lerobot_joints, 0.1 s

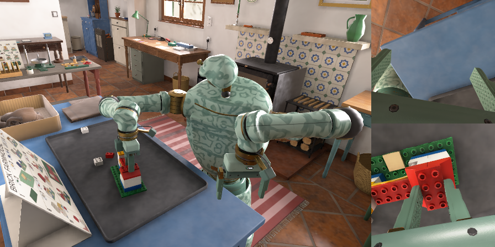R joints 112 46 -75 107 143 -132 -34, 541 -216 103, 3 1 -100, 58 81 2, 31. L joints 148 36 -112 92 -96 110 -133, 566 197 183, 1 0 -100, 53 -85 1, 110. Torso joints 132. Base. Camera 1105 281 664, -80 -39 -46, -46 89 4
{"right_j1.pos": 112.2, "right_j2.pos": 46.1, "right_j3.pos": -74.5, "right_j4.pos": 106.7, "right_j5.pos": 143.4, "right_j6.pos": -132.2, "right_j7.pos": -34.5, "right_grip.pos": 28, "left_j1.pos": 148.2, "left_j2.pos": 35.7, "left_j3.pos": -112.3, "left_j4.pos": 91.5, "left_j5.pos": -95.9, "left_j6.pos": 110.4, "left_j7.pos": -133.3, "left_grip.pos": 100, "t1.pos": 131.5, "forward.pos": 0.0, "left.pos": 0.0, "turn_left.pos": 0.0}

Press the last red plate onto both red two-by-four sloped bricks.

{"right_j1.pos": 110.2, "right_j2.pos": 46.2, "right_j3.pos": -74.4, "right_j4.pos": 106.9, "right_j5.pos": 141.7, "right_j6.pos": -131.3, "right_j7.pos": -35.2, "right_grip.pos": 0, "left_j1.pos": 148.2, "left_j2.pos": 35.3, "left_j3.pos": -112.3, "left_j4.pos": 91.0, "left_j5.pos": -95.9, "left_j6.pos": 110.6, "left_j7.pos": -133.6, "left_grip.pos": 100, "t1.pos": 130.3, "forward.pos": 0.0, "left.pos": 0.0, "turn_left.pos": 0.0}
